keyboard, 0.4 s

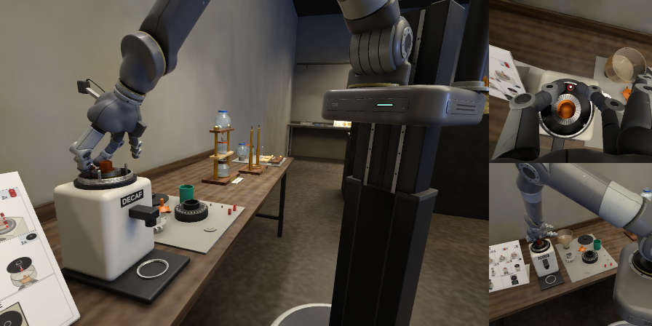R -346 128 564, -56 81 14, 18 -5 98, 20, tips 0 -23 176, 30 118 163, 0 21 178, -30 120 161. Base. Camera 388, 1 21 98, 100 -3 0

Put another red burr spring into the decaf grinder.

> d30 r48 w30 q4 index 0 3 -3 ring 0 1 -2
